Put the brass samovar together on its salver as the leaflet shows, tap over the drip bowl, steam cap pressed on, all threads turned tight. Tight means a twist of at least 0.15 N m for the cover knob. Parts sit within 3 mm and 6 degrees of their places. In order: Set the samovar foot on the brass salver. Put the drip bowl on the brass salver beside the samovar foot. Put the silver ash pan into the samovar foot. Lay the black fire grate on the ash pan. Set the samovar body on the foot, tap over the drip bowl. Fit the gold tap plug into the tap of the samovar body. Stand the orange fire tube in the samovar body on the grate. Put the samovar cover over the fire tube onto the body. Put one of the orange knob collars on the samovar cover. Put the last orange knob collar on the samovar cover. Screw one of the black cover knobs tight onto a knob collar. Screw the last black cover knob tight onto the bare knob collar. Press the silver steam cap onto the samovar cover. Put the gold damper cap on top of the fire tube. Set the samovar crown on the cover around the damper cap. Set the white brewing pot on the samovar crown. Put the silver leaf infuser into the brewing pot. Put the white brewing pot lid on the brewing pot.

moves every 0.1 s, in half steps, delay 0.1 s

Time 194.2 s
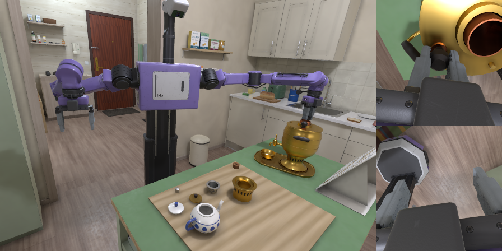C520 R395577433500600500406500466094e348554496 L673576516500600500400500501026e604528564

L500502500500634500500
L500502500500634500500
L500502500500634500500
L500502500500634500500
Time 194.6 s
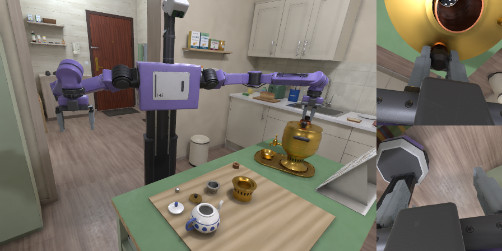C520 R395577433500600500406500466094e348554496 L673576516500600500424500565026e604528564

L500502500498634500500
L500502500498636500500
L500502500498636500500
L500502500500634498500
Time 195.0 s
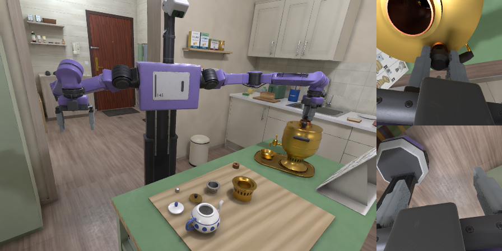C520 R395577433500600500406500466094e348554496 L673576516499600500493500600026e604528563

L500502500498634498500
L500502500498634498500
L500502500500628500500
L500502500500590500500
